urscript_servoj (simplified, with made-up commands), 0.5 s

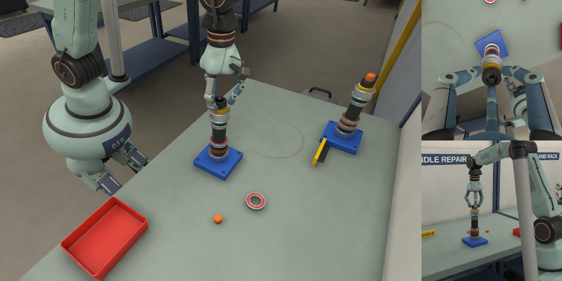R joints -3 10 87 0 72 154, 472 23 240, 0 1 -100, -87 -49 0, 41, tips 0 -28 147, 25 14 147, -25 14 147. Torso joints 162. Base. Camera 708 -458 597, -35 64 -68, 88 48 0
servoj([-0.0469, 0.1745, 1.5188, -0.0017, 1.2533, 2.6812])
rq_move(182)
set_thumb([0.000, -0.028, 0.147])
set_index([0.025, 0.014, 0.147])
set_middle([-0.025, 0.014, 0.147])
set_torso([0.162])
set_base([0.000, 0.000, 0.0000])

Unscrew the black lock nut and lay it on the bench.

servoj([-0.0484, 0.1749, 1.5173, -0.0048, 1.2570, 2.6861])
rq_move(222)
set_thumb([0.000, -0.022, 0.147])
set_index([0.021, 0.011, 0.147])
set_middle([-0.020, 0.011, 0.147])
